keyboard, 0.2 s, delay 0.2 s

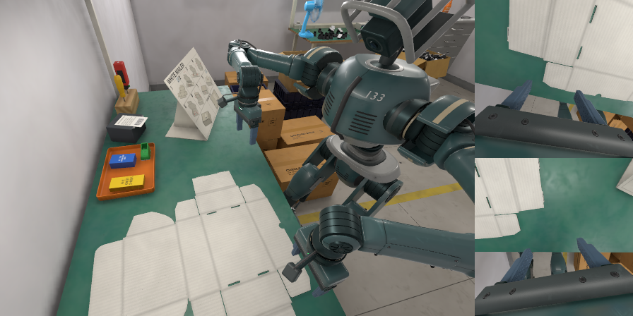R 47 488 686, 1 100 -1, -46 2 89, 88. L 177 543 230, -1 100 9, -34 -9 94, 83. Base. Camera 632, 2 66 75, 100 -3 0

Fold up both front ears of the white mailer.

R> d5 f24 s37 k1 e3 l1 x28 L> f5 x24
